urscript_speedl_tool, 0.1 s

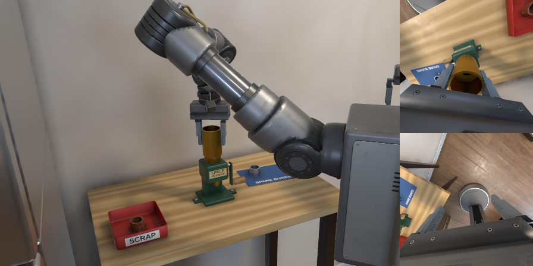R 566 323 956, 0 100 0, 91 0 -41, 110. L 12 402 1009, 0 100 0, -98 0 21, 58. Camera 1436, -2 35 94, 100 6 0

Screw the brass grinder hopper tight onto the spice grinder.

speedl(in_tool([0.000, 0.000, 0.000, 0.00, 0.00, 0.00]), a=5) # right
rq_move(0) # right
speedl(in_tool([-0.001, -0.001, 0.000, -0.04, 0.07, 2.05]), a=5) # left
rq_move(135) # left
